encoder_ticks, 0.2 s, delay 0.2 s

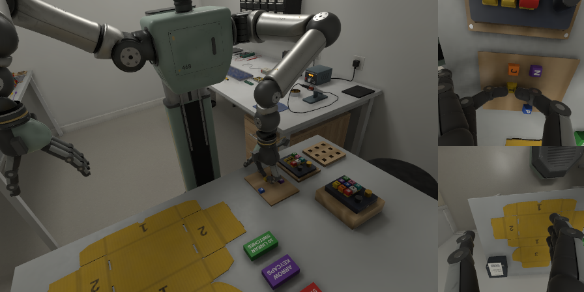R joints -7 126 -1 105 -71 32 23, 420 -525 262, 0 0 -100, 0 100 0, 126, tips 0 -75 145, 23 74 147, 0 74 147, -23 74 147. L joints 94 16 -115 99 -66 0 -6, 479 47 13, 0 0 -100, 100 2 0, 9, tips 0 15 129, 23 -98 133, 0 -12 131, -23 -97 134. Torso joints 712. Base. Camera 998 -339 603, -76 33 -56, 46 88 -10
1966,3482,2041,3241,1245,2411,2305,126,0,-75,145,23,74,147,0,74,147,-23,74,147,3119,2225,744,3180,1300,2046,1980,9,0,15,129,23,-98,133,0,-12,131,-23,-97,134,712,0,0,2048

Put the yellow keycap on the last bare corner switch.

1966,3482,2041,3241,1245,2410,2305,126,0,-75,145,23,74,147,0,74,147,-23,74,147,3128,2227,750,3186,1293,2052,1983,0,0,8,125,23,-89,140,0,-1,125,-23,-90,140,712,0,0,2048
